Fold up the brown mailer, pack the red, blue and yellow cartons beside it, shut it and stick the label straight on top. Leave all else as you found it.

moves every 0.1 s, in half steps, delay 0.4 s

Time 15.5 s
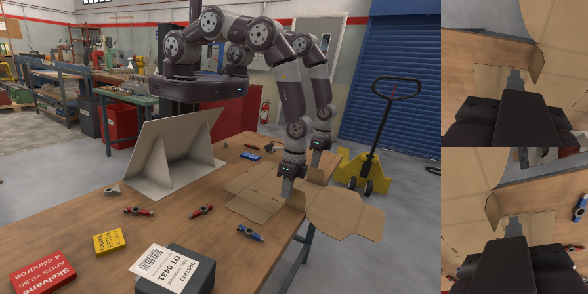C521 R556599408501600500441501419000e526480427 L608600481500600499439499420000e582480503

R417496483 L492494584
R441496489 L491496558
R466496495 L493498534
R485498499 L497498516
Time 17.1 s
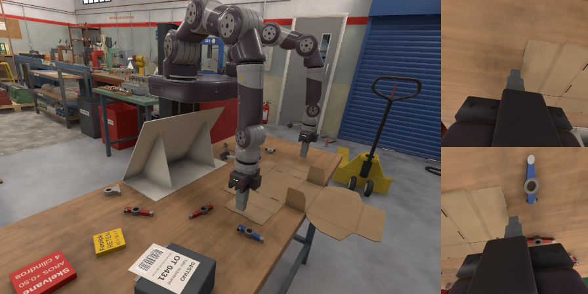C521 R523609398500600500441500419000e511486414 L608609514500600500439500420000e590486521

R498508501 L498508501502500499500
R500506500 L498506501
R500504500 L498506501
hold
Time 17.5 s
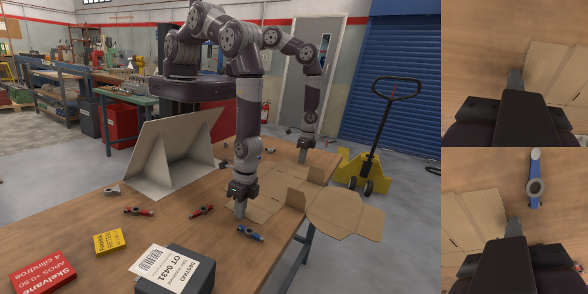C521 R523613399500600500441500419000e512489414 L607614514500600500439500420000e591489521

hold
R501502504 L497504497
R502500506 L494502496
R503500508 L494500494
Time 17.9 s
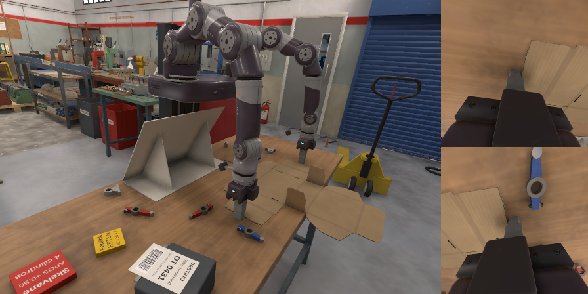C521 R523614399500600500441500419000e512490414 L607614514500600501439501420000e590490520

R503500508 L493500492
R502500506 L494500494
R502500506 L494500496
hold
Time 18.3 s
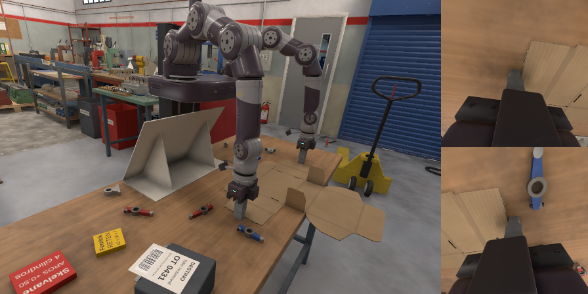C521 R523614400500600500441500419000e512489414 L607614514500600501439501421000e590490520

hold
R501490504 L496492499
R502480506 L495480498
R501470508 L494470496
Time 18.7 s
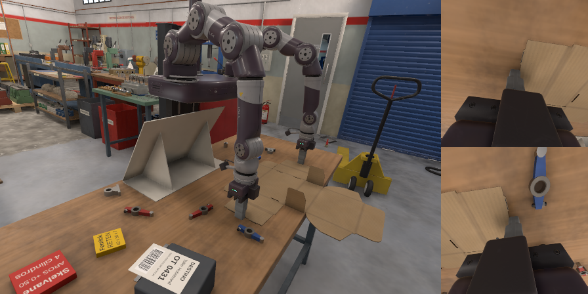C521 R524614400500600500441500419000e513489414 L606614513500600501439501420000e590490519

R502466510 L492466495498500501500
R503466509 L492468495
R506470511 L491470493
R508474516 L487474488
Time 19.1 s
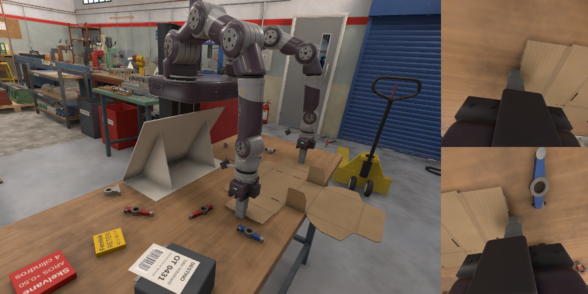C521 R524612400500600499441500419000e513487415 L606613513501600501440501420000e590488519

R511476519 L483476483
R513478523 L482476479
R515476524 L481476477
R516480526 L479480476
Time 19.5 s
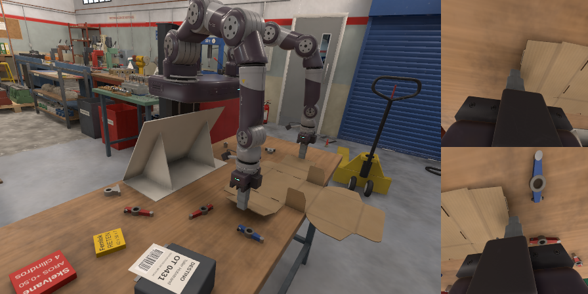C521 R525605402500600499441500419000e513479417 L605605512501600501440501420000e588480518

R516484526 L479484476
R511490517 L484492485
R501500508 L494502496
R490512491 L507514512
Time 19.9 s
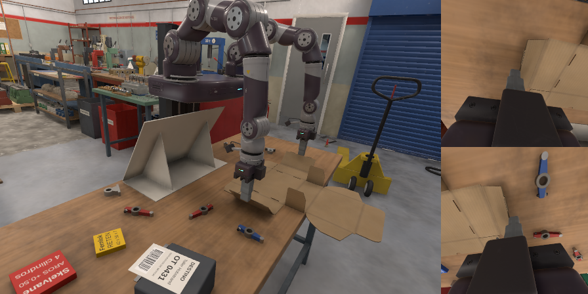C521 R528600405500600499441499419000e515475420 L603600508501600501440501420000e585476516

R481524477 L515524524
R479532476 L518532526
R481532477 L516534526
R481524477 L518524526
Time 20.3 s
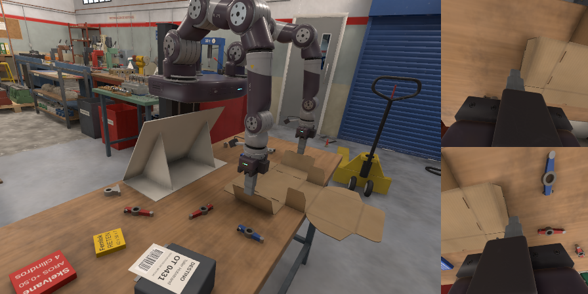C521 R530598408500600500441500419000e516474421 L601598505500600501440501420000e584474514

R477508478 L515508529
R470476500 L493476528
R466450529 L464450524
R470454551 L442454515
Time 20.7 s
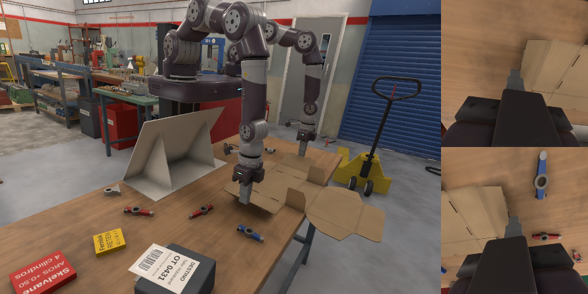C521 R526603403500600500441500419000e513479417 L604604510500600500439500421000e587479518

R474470565 L429472504
R480486573 L421486494
R485494578e528488526 L419494489e449492482
R487496577 L423498492
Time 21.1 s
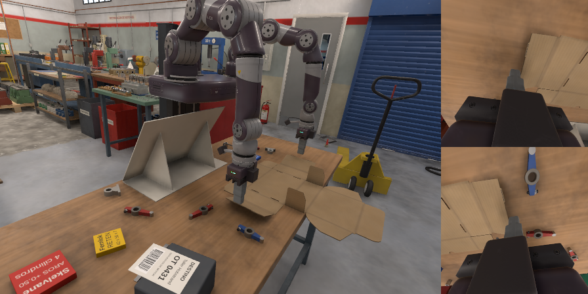C521 R520598404501600500441500419000e510472418 L601598516501600500440500420000e586472521

R486496569 L430498495
R489496546 L452496496
R494498525e503500508 L473498497e500498483
R497500510
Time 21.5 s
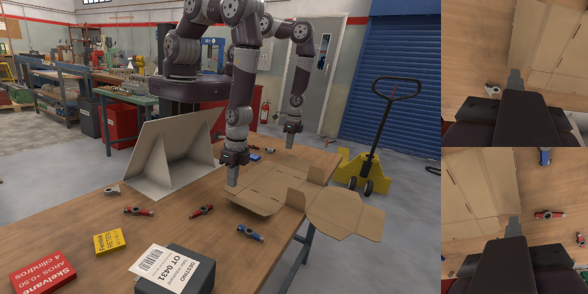C521 R516596421500600500441500419000e514468425 L585596515501600500440500420000e577469517

L497500499
hold
hold
hold
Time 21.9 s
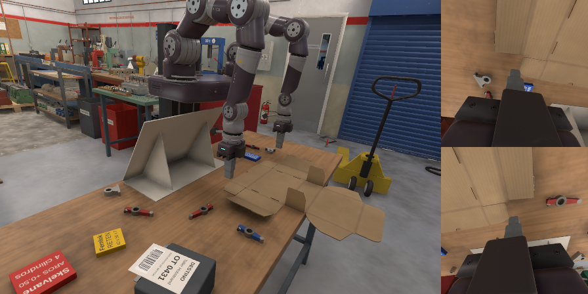C521 R514595429500600500441500419000e516468428 L576595514501600500440501420000e575468514

R499498503
hold
hold
R501532502 L498530501
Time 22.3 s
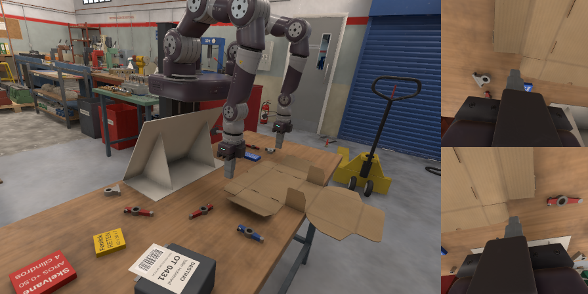C521 R515595429500600500441500419000e516468428 L576596514500600500440500420000e575469513

R501564504500502500500 L496562499500498500500
R504574505 L494574496
R506568504 L496568495
R501544504 L496544499
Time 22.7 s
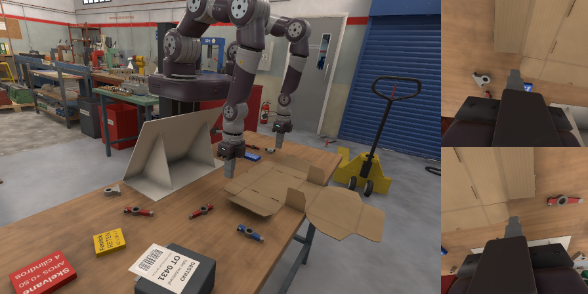C521 R515595430500600500441500419000e516468428 L576596514500600500440500420000e575469514

R499518503 L496518501
R497506503 L496506501
R499508503 L498508501
R500508500 L498508501
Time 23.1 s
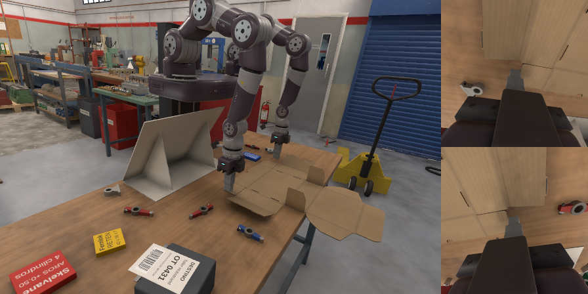C521 R516612430500600501441500420000e520485427 L575612513500600501440500420000e578485511

R500508500 L500508500
hold
hold
hold
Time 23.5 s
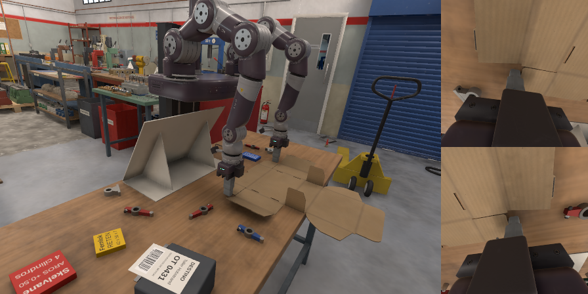C521 R516614431500600500441500420000e520488427 L575614513500600500440500420000e578487510

R499502503 L497502497
R499500504 L494500496
R500500506 L494500494
R502500506 L494500496
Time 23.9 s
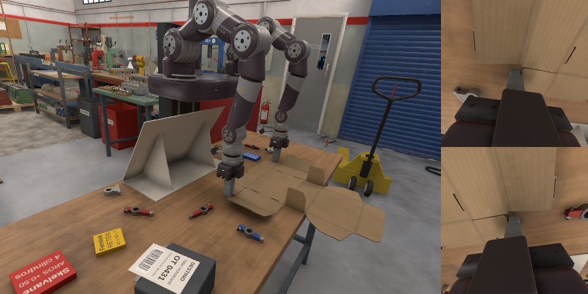C521 R516614430501600500441500420000e520488427 L575614513500600501440500420000e578487510

R502500506500500500500 L494500496
R502500506
R502500506 L497500497
R503498508 L496498495
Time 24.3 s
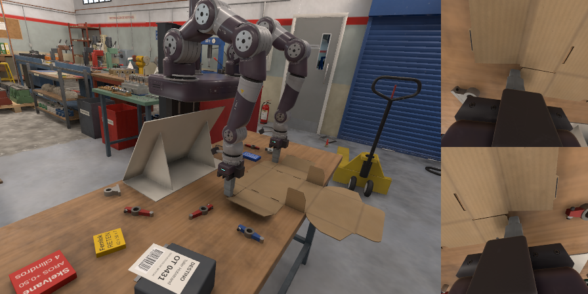C521 R516614431500600500441500420000e521488428 L574614512500600501440501420000e577487509

R503492508 L494492496
R503482508 L494482496
R503476509 L492476495
R504476511 L491476493
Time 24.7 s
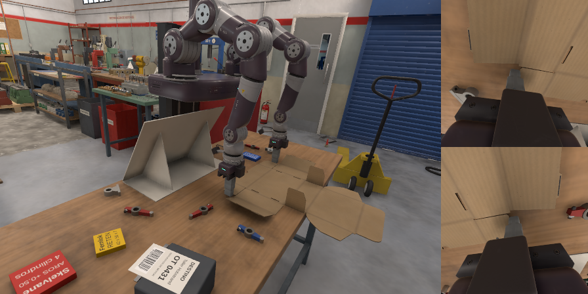C521 R517614432500600499440499420000e522488429 L574614511501600501440501420000e577487508

R504476511 L491476493
R503480509 L490480491
R499500503 L497498499
R494520494 L505520509
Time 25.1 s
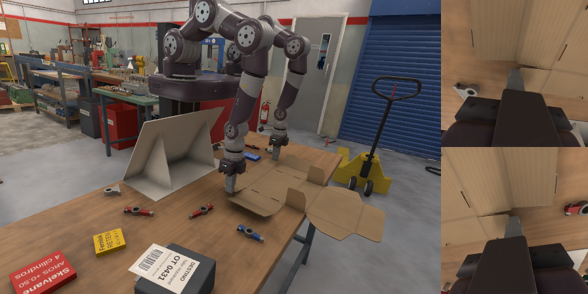C521 R517610432500600499440499420000e522483430 L573610511501600501440502420000e576483508

R490530491 L506532511
R494528494 L503530508
R497518499 L499516503
R499504504 L495504498
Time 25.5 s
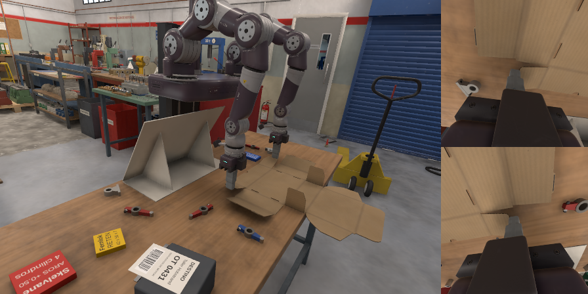C521 R517609432500600499440499420000e522481430 L573609511501600501440501420000e575481508

R503498508 L494498496
R503494509 L494494494
R506480511 L491480493
R509466514 L490466489
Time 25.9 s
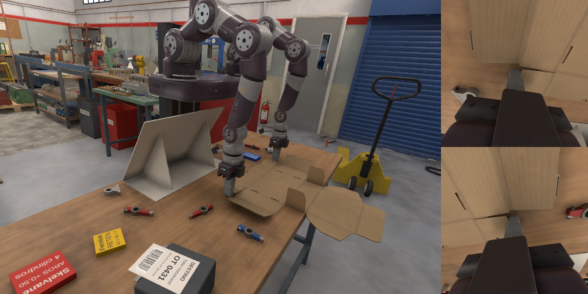C521 R516614431500600500441500420000e521487428 L574614512500600500440500420000e577487509

R511460519 L485460482
R515464524 L481464477
R518468527 L477468472
R522476532 L474476469
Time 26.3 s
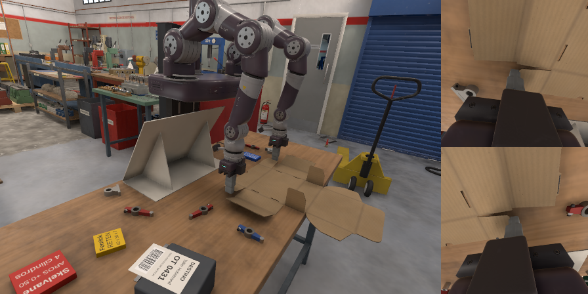C521 R517611433500600500441499419000e522485430 L573611511501600501440501420000e576485508

R529490540 L469490460
R536498547 L465498451
R537502548 L463502452
R535508549 L463508452
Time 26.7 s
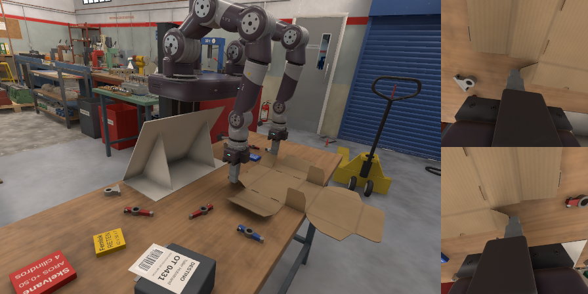C521 R521602438500600499441499419000e525475437 L569602505501600501440501420000e570475503

R531518546 L465516455
R528526541500500500500 L468526458
R525532534 L473532465
R520532527 L480532473
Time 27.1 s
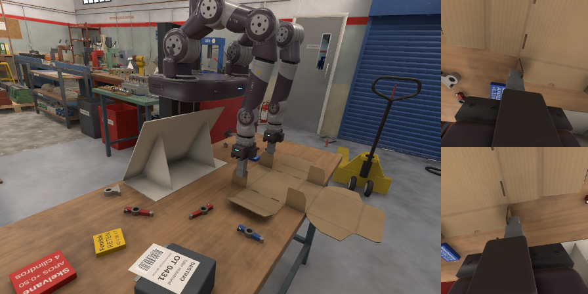C521 R529603449500600500441500420000e531476449 L561603494501600501440501420000e560476494

R513526519 L487524481
R507516512 L491516488498500501500
R502510506 L494510494
R501508504 L497508497
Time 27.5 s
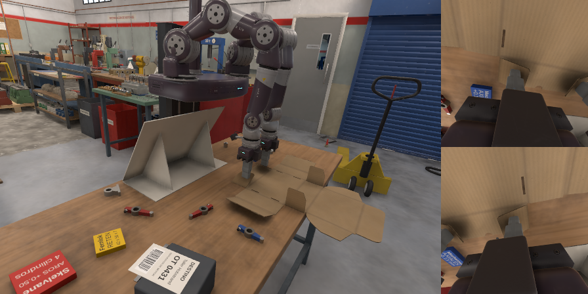C521 R535610456499600499440499420000e535483457 L555610487501600501440501420000e554483488

hold
R499502498 L499502503
R487476481 L513476519
R471448461 L528448541
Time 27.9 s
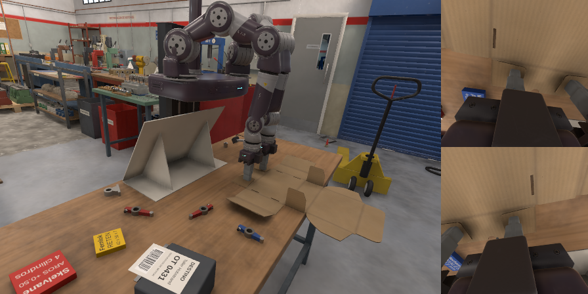C521 R536612458499600499440499420000e535485459 L555612485500600501441501420000e553485487

R457444445 L540444558
R449452440 L545452567
R453446447 L541446560
R466438459500494500519 L532438542502506499522
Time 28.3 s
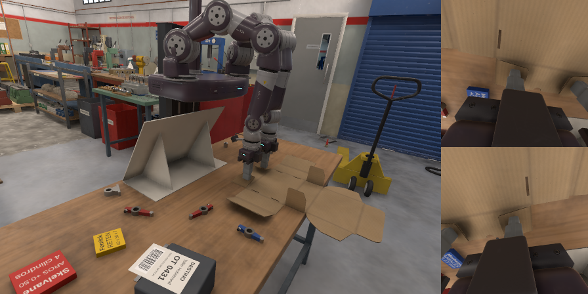C521 R533607453500600500440500420000e533479454 L558606489500600500440500420000e556479491

R481456483500466500500 L526454501502534499500
R495480504499434503531 L525478463502566499525
R503492514499420503500 L524490442502580499500
R505494515500418500519 L525492440502580499520e489500483
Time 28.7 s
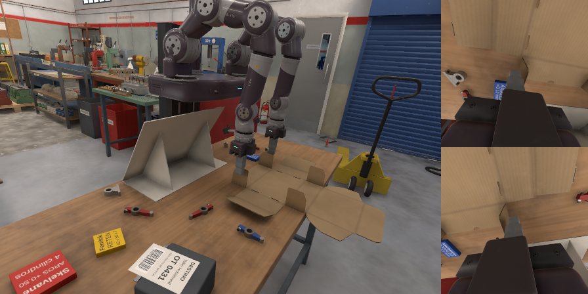C521 R524595442501600500442501418006e525468442 L567595501500600500439500421019e565467502

R503494514500418500500 L520492438500582500500e489504481
R503494514500418500519 L509496435499582498515e486508473
R504494516502418499500 L495502427499582498500
R504496516502420499519 L485510423500580500515
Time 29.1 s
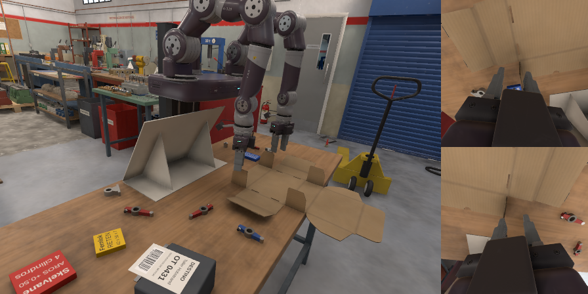C521 R524592443500600500485500401052e524465443 L571592492500600500410500457058e564465500

R502496512500426500500 L481512424500574500500
R502496510500436500500 L481510435498564501500
R502496510500454500500 L484506455498546501500
R500496506500476500500 L492502477497524499500
